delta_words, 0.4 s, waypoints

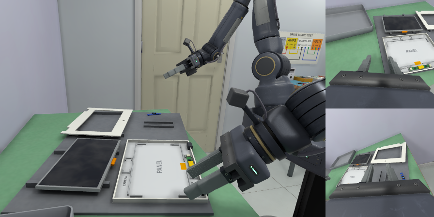R 30 146 889, -81 39 -43, -30 35 89, 37. L 66 241 332, -74 66 14, 19 0 98, 50. Camera 341, 1 31 95, 100 -4 0

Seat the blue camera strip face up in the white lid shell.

R left 12 down 28 near 13 tipaway 3 cw 15 tipright 22 close 7 L left 1 up 1 near 3 tipaway 0
